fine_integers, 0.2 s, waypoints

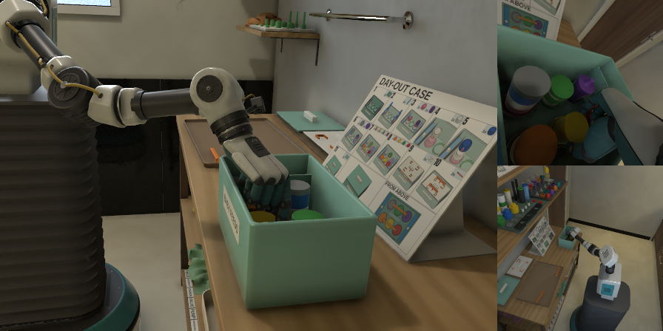R 493 -716 857, -6 -5 -100, 64 -77 0, 33, tips 14 13 125, 15 78 125, 7 45 63, -10 43 56, -22 42 51. Base. Camera 294 -1349 1186, 25 91 -34, 97 -25 4
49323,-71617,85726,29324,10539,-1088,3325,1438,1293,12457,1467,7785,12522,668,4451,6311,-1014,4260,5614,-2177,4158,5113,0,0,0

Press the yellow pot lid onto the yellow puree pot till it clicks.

49200,-71595,84915,29324,10539,-1093,1785,1838,4993,11457,1967,4185,11422,670,4408,6315,-1050,4211,5589,-2112,4088,5230,-18,-47,-13
